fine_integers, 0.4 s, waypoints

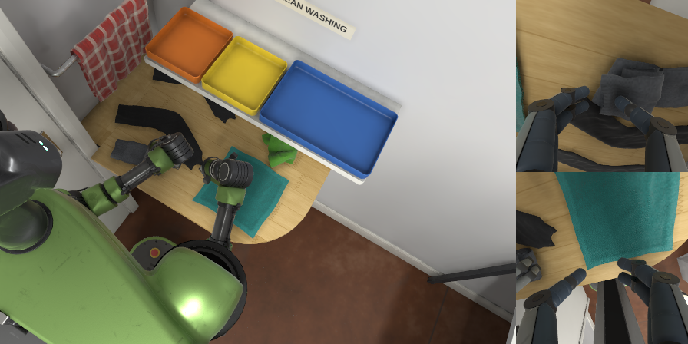R 401 -48 149, 0 0 -100, -17 -99 0, 45, tips 0 -31 146, 12 30 147, -12 30 147. L 413 159 56, 13 2 -99, -18 98 0, 36, tips 0 27 146, 12 -26 147, -12 -26 146. Base. Camera 67 -257 1284, 36 9 -93, 50 -86 11
40076,-4793,14851,-31279,2649,7,4457,0,-3146,14566,1152,3017,14680,-1151,3025,14665,41336,15880,5580,-2705,29946,187,3619,0,2724,14556,1151,-2610,14660,-1151,-2601,14636,0,0,0

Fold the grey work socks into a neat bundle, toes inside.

40085,-4774,14849,-31280,2649,7,4487,0,-3164,14566,1151,3034,14677,-1151,3050,14667,41295,15575,7928,-2264,29657,216,3652,0,2743,14554,1151,-2632,14655,-1152,-2623,14630,-17,-13,0
